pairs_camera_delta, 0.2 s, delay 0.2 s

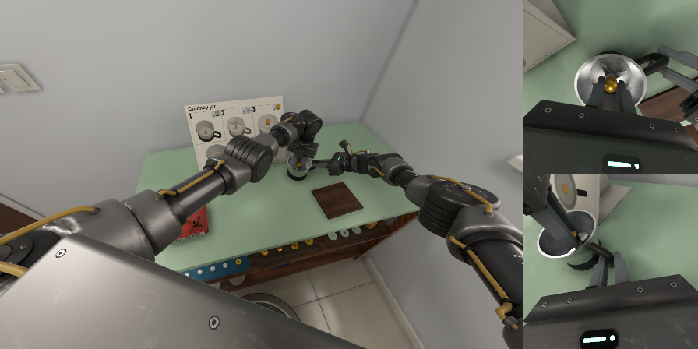R 254 -49 806, -69 -4 72, 58 -62 52, 13. L 167 -47 780, 0 66 75, 89 35 -31, 22. Base. Head 18 49. Camera 620, 0 -66 -75

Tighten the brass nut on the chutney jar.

R: position x=-2 y=+0 z=-1 rotation rx=-0.4 ry=-0.3 rz=+0.3 grip=-13 | L: position x=+1 y=+1 z=+0 rotation rx=-0.1 ry=-37.0 rz=-42.4 grip=+15 | base forward=+0 left=+0 turn_left=+0.0
